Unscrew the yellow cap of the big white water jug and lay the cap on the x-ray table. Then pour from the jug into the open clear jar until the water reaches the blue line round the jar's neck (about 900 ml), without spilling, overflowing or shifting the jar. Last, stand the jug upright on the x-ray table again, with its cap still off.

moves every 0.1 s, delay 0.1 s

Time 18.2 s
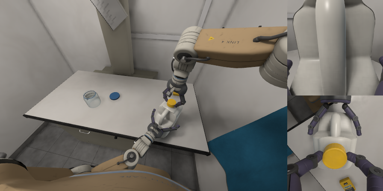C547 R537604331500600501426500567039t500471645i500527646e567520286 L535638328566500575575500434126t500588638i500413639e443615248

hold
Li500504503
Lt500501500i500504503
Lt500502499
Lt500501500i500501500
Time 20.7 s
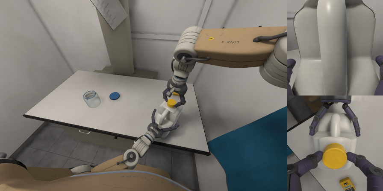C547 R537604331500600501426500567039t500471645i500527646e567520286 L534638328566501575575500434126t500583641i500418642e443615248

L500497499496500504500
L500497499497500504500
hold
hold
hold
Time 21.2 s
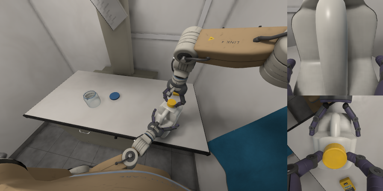C547 R537604331500600501426500567039t500471645i500527646e567520286 L535637328565509575575500434126t500583641i500418642e442615247

Lt500494504i500504503
hold
Lt500495503i500505503
Lt500502499i500506503
Li500506502
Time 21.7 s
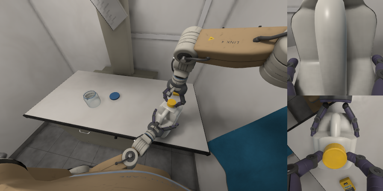C547 R537604331500600501426500567039t500471645i500527646e567520286 L535637328565509575575500434126t500578644i500421644e442615247

Li500506502
hold
Li500506500
Li500505500
Li500504500
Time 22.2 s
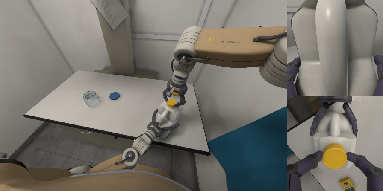C547 R537604331500600501426500567039t500471645i500527646e567520286 L535637328565509575575500434126t500581643i500430647e442615247

Li500504500
Li500505500
hold
Lt500489504i500505501
Lt500474508i500527503
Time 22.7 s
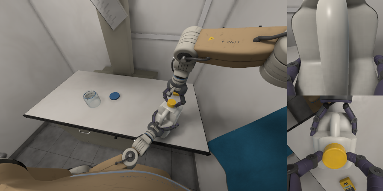C547 R537604331500600500426500567039t500471645i500527646e567520286 L535637328565509575576500434126t500580643i500436647e442615248

Lt500461508i500550498
Lt500460505i500564491
Lt500465504i500566490
Lt500467504i500563492
Li500562492
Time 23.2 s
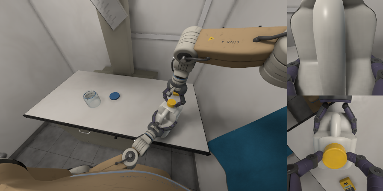C547 R537604331500600501426500567039t500471645i500527646e567520286 L535637328565509575575500434112t500565648i500436647e442615247

Lt500468503
hold
hold
R500496497500494500500
R500496497500487500500
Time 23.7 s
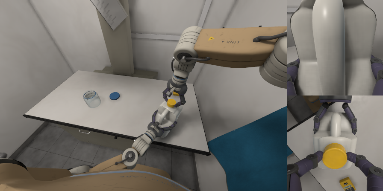C547 R537604331500600501426500567039t500471645i500527646e567520286 L535637328565509575576501434112t500565647i500436647e442615247

R501496497499479500500
R501496497499472500500
R501496498500462500500e495492498
R501496498500453500500e495490497 Lt500469504i500564492
R501496498499449500500e494490496
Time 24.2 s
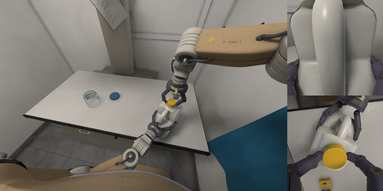C547 R537604331500600501403499525039t500471645i500527646e567518285 L534637328564509576576501435112t500565647i500436647e442615247

R501496497499448500500e495491496
R501496498500449499500e495494497 L500498498
R501495498500449499500e496499499
R501495498500450499500e496502501
R501495499500450499500e496503501 L500498499500500500500
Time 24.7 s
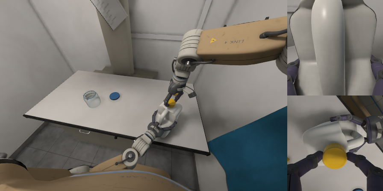C547 R537604330499600500421499439039t500471645i500527646e566515284 L535638328565509575576500435113t500565648i500436647e442615247

R500495499501449499500e496500500
R500496498501449499500e495500500 Lt500470504i500565492
R500495498501449499500e495500500
R500495499500449499500e494501500
R500495499501449499500e494499500
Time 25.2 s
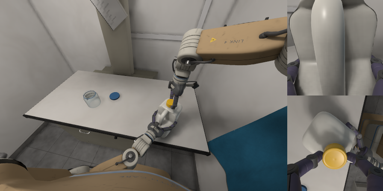C547 R537604330499600499498499400039t500471645i500527646e566515284 L535638328565508576576500435113t500565647i500436647e442615247

R500496499501449499500e495500500
R499496498501449500500e497500500
R499496498501450500500e496501501 Lt500471504i500566491
R500495498501449500500e496501501
R500496498501449500500e496501501
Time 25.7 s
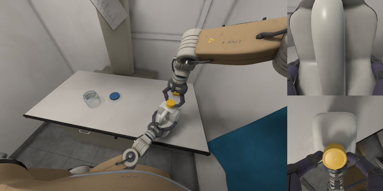C547 R537604331499600499577500436039t500471645i500527646e565515284 L534638327565508576576500435113t500566647i500436647e442615247

R499496498501450500500e496500500
R499496498501450500500e496500500
R499496498501449500500e497500500
R500496498501449500500e497497499
R500496498501450500500
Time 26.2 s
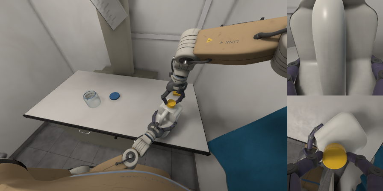C547 R537604331500600499598500520039t500471645i500527646e564515284 L534638327565508576576501435113t500566647i500437647e442615247

R499496498501452500500
R499495498501470500500
hold
R500496498 Lt500471504i500566490
hold
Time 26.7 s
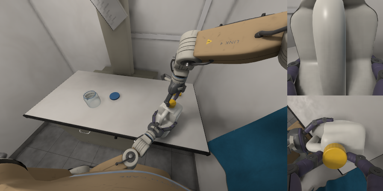C547 R537604331501600499573500568039t500471645i500527646e563512283 L535638327565508576576501435113t500566647i500437647e442615247

R500500498t500527490i500461482
Rt500510498i500485496
Rt500499500i500501500
Rt500497500i500503500
Rt500495500i500504500
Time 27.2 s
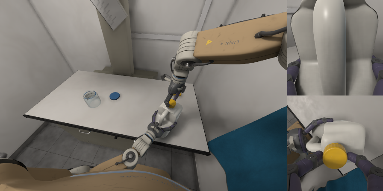C547 R537604331501600500574500568043t500469646i500529647e563513283 L534638328565508576576501435113t500567647i500438647e442615247

Rt500487500i500513499
Rt500490501i500512500 Lt500471504i500567490
Rt500495500i500507500
R500499499500499500500
hold
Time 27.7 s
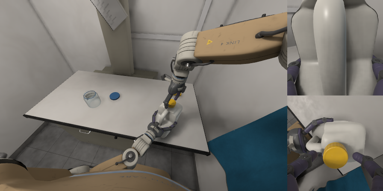C547 R540603331500600500574500567066t500458646i500541647e566512283 L537637328565508575575500434113t500567647i500438648e445614248

hold
hold
R500498498500523500500
R500498498500546500500
R500499498500556500500
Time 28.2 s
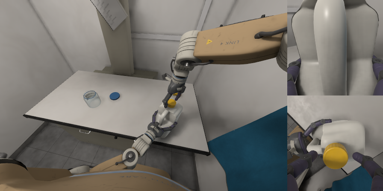C547 R540603331500600500586500551066t500459646i500541647e566512283 L537637328565508575575500434113t500568646i500439648e445614248

R500499499500557500500
R500499498500558500500
R500499499500558500500
R500499498500557500500
R500499498500557500500e500508503
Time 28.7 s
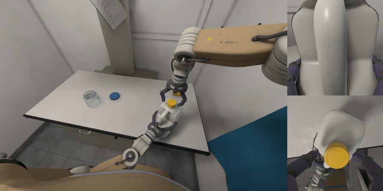C547 R540603331500600499588500453066t500459646i500541647e568518285 L537637328566508575575500434113t500568646i500439648e445614248

R500498498500557500500e499503501
R500498498500557500500e498499500
R500499498500557500500e498499500
R500499498500553500500
R500499498500535500500
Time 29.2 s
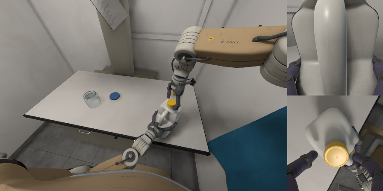C547 R540603331499600500507500400066t500459646i500541647e569519286 L537637328566508575575500434113t500568646i500439648e445614248

Lt500471505i500567489
hold
hold
hold
Rt500505500i500495500
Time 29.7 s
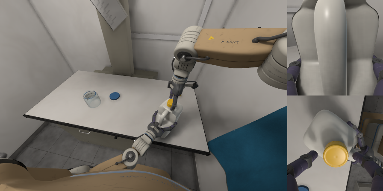C547 R540603331499600500486500401066t500459646i500541647e569520286 L537637328566508575575500434113t500568646i500439648e445614248

hold
Rt500505500i500495500
Rt500505500i500495500
Rt500505500i500495500
Rt500504500i500495500
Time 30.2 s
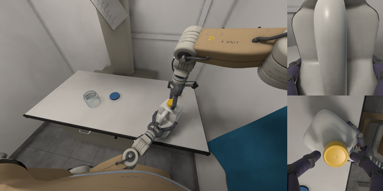C547 R540603331499600500486500401052t500466646i500535647e569520286 L537637328566508575575500434113t500568646i500439648e445614248

Rt500504500i500495500
Rt500504500i500495500
Rt500504500i500499500
Rt500506499i500490498
Rt500519494i500470489
Rt500530487i500454477
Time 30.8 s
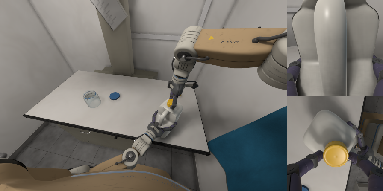C547 R540603331499600500486500401043t500471646i500530647e569520286 L537637328566508575575500434113t500568646i500439648e445614248

Rt500534484i500451473
Rt500535484
Ri500451474
hold
hold
hold
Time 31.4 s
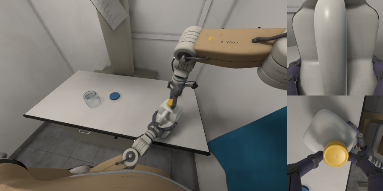C547 R537604331499600500486500401039t500473645i500529646e567521286 L535638328565508575576500435113t500568646i500439648e442615248

R500498499500482500500
R500498499500463500500
R500497498500453500500
R500498498501452500500 L500498499
R500498499501452500500
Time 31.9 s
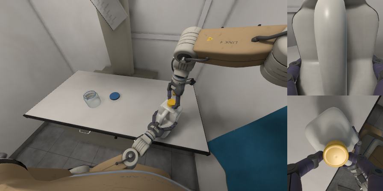C547 R540603331499600499527499404039t500473645i500529646e568518285 L537637328565508575575500434113t500568646i500439648e445614248

R500499499500453500500
R500498499500453500500
R500498499500454500500
R500498500501453500500e498498499
R500499499501453500500e500503501
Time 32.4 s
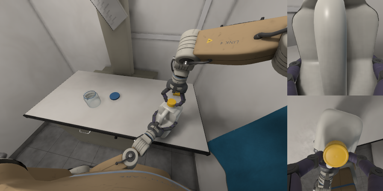C547 R540603331500600499590499456039t500473645i500529646e566514284 L537637328565508575575500434113t500568646i500439648e445614248

R500499500500453500500
R500498500500454500500e499502501
R499498500500454501500
R499498500500457501500e499500500
R500499499501472500500
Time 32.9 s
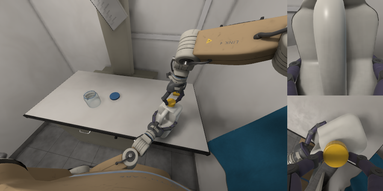C547 R540603331500600499593500538039t500473645i500529646e566514284 L537637328565509575576499434113t500568646i500439648e445614248

R499498500501488500500
R499498500
hold
hold
R499495499
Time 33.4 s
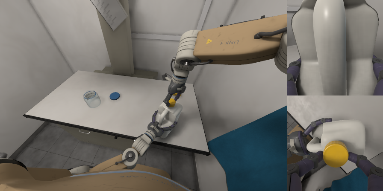C547 R540603331501600499580500560039t500473645i500529646e566513283 L537637328565509575575499434113t500568646i500439648e445614248

R499492499
R499490499
R499489499
R499488499
R499487499
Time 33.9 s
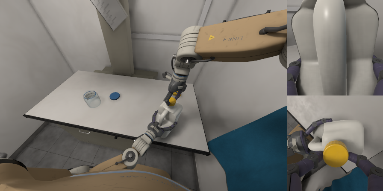C547 R540600330501600499580500560039t500473645i500529646e566511283 L537637328566509575575499434113t500568646i500439648e445614248

R500491498
hold
hold
hold
R505497496500503500500
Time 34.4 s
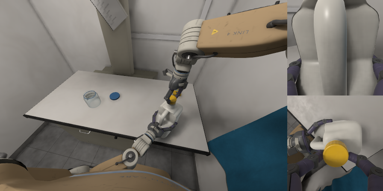C547 R540597330500600500580500560039t500473645i500529646e566509282 L537637328566508575575500434113t500568646i500439648e445614248

R511496493500506500500
R521495489500510500500
R529496486500513500500
R536499482500517500500
R540503480500519500500
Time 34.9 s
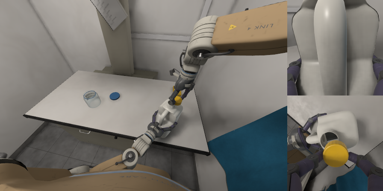C547 R548595327500600500587500549039t500473645i500529646e575507280 L537637328566508575575500434113t500568646i500439648e445614248

R540506479500519500500
R541508479499519500500
R538510480499518500500
R535516482500519500500
R527530486500519499500
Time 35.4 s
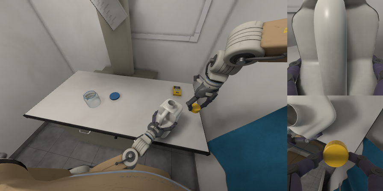C547 R570593318500600500598500518039t500473645i500529646e599500276 L540630328565508575576500435113t500568646i500439648e447608248

R518543490499518499500
R511549493500517499500e515539509
R510552494500517500500e514542508
R510552493500517500500e510541507
R510553493500517500500
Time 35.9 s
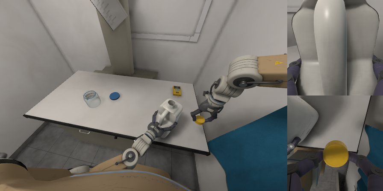C547 R581614313500600499599500486039t500473645i500529646e610516277 L540630328565508575576500435113t500568646i500439648e447608248

R509552494501517500500
R508551495501515499500
R505551496501510499500e500546501
R502549497501505500500e496542501
R500541498e494533500
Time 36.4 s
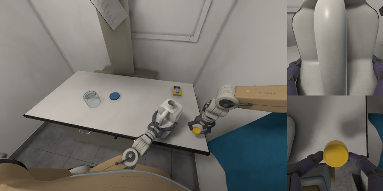C547 R585643311500600499592499460039t500473645i500529646e612537280 L539630328565508575576500435113t500568646i500439648e447608248

R498529500501501500500e493526500
R498521499e495522499
R499515499e497516497
R499509499
R499505499
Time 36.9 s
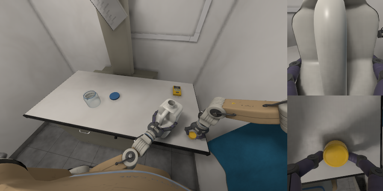C547 R586658310500600499591500458039t500473645i500529646e609550279 L539630328565508575576500435113t500568646i500439648e447607248

R499501500
hold
hold
R499500499
Rt500526490i500460483
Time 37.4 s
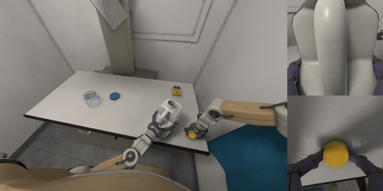C547 R586660311500600499591500458039t500473645i500529646e609552279 L540630328565508575576500435113t500568646i500439648e447608248

Rt500509498i500485497
Rt500499500i500501500
Rt500497500i500502500
Rt500495500i500504500
Rt500487501i500511500
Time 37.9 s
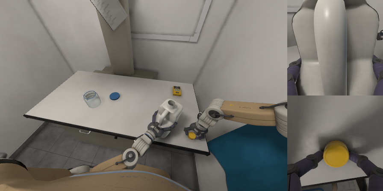C547 R586661311500600499591500458044t500471645i500532646e609552279 L540630328565508575576500435113t500568646i500439648e447608248

Rt500488501i500510500
Rt500493501i500506500
hold
hold
hold
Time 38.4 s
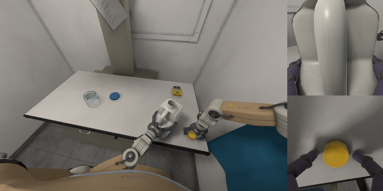C547 R586661310500600499591500458066t500459646i500541646e608552279 L540630328565508576576500435113t500568646i500439648e447608248

hold
Rt500488500i500512500 L499498500502500498500
Rt500487500i500513500 L499498500504500496500
L499499500506500495500
R499497499 L499497499506500494500
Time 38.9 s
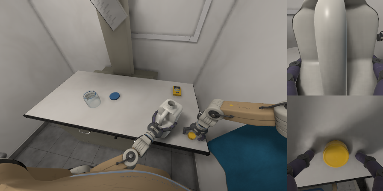C547 R586661311500600499591500458084t500449646i500550647e609552279 L539631328565505576576500435113t500568646i500439648e448608248

R499491499 L499492499504500496500
R499484499t500499500 L498486499503499498500
R499473499 L497477500503498498500
R498463499 L495472500503496498500e496502499
R498457499500503500500 L488467502503495498500
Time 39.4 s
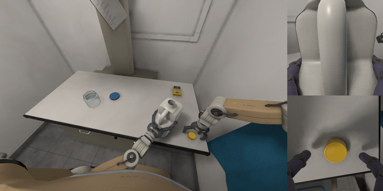C547 R578659309500600500590500456092t500445646i500554647e603552276 L532631327565496576576500435113t500568646i500439648e440611248

R496454500500508500500 L478466505503493498500
R495457501500512500500 L466469508503491497500
R493462502499515500500 L457474509503489497500
R492465502499517500500 L451476510504487498500
R492466502499517500500 L450476511504487498500
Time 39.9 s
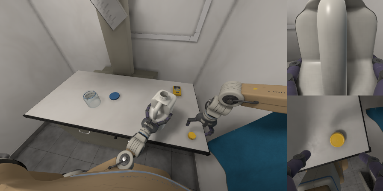C547 R577638309500600500582500443092t500445646i500554647e607539275 L519617331555492583584500445113t500568646i500439648e432612244

R492466501500517500500 L450476511504487497500
R490469502500516500500e492479503 L450476511504488498500e484499496
R484476504499516500500e485479508 L449476510504487498500e484499497
R478483506499517500500 L448478510504487499500
R474488506500517500500 L448481508504488501500
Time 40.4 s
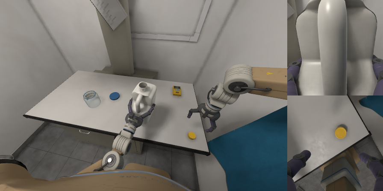C547 R572622311499600500562500421092t500445646i500554647e605530276 L493607337535487593594501465113t500568646i500439648e423612239

R472490506500517500500e476495512 L447483506504488504500
R471491506500516500500e473492512 L448484503504489505500
R471491507500517500500e473493511 L446484503504489506500
R471492507500517500500 L446484503504489506500
R473492507500516500500e473497509 L448485504503489505500
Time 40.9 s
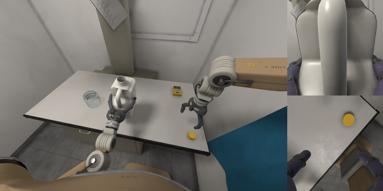C547 R560621317500600500536500407092t500445646i500554647e596530283 L467604340515484598599509486113t500568646i500439648e415614234

R472492506500516500500e471495508 L448485504503489505500
R473491506501517500500e472496507 L447484503504488506500
R473491506501517500500e473499506 L448485503504488507500
R473492507500517501500e470498505 L448485503504489507500
R472492507500517501500e469495503 L447486505503489508500
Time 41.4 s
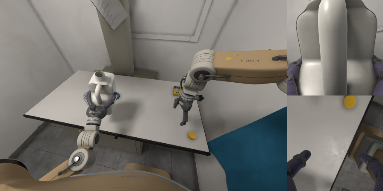C547 R546618321500600500507500400092t500445646i500554647e583528287 L440598342498481598598519506113t500569646i500440648e405610232

R472492507501515502500 L448488506502489509500
R467493507502513505500 L448492507501489511500
R463495507503511510500 L448495509499489514500
R460497508505509513500 L449497510498489516500e478487511
R461499507506506515500 L450497510498489516500e480487512
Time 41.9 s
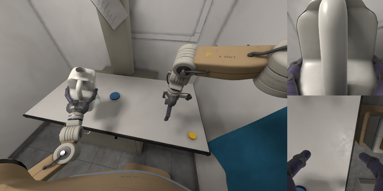C547 R529615325493600502481501402092t500445646i500554647e572528288 L412595346483479596591536523113t500569646i500440648e394604233

R460499507506505515500 L449497511498489516500e482488511
R461499506506505516500 L449498511498490516500e484489511
R460499506506505516500 L449498510498490516500e486490512
R461499507506505516500 L450500510498490516500e489492514
R460499507505505515500 L456510510497490516500e497498516
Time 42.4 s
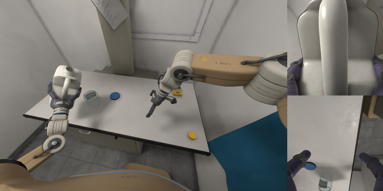C547 R507615330468594513470504405092t500445646i500554647e573535289 L385596352472478593573559536113t500570645i500441649e385598238

R461499507506506515500 L463522510496491516500e505505518
R459500507506506516500 L470534510496493515500e514512521
R460500506506505516500 L477540509496495514500e520515523
R461499506506505516500 L484539507496496512500e522515525
R461500506506505516500 L486535506496496511500e522513527
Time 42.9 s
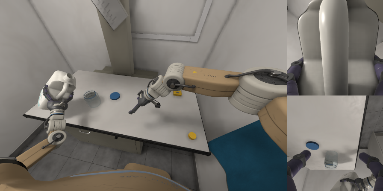C547 R485615335447581525460503408092t500445646i500554647e570545289 L366610358465476591551576540113t500571645i500442649e388601246

R464500506506505514500 L488527505496496510500
R467499505505505513500 L490521504497497509500
R475499503504504510500 L493514503498498507500
R484499501503502507500 L496509502498499505500
R493499500 L499502501499499504500
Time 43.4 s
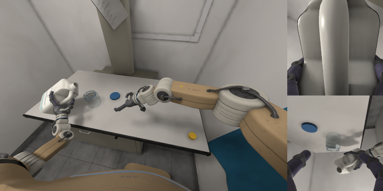C547 R467615339433564536452500412092t500445646i500554647e563556288 L360627361464476590539584538113t500572645i500443649e399606257

hold
hold
hold
hold
hold
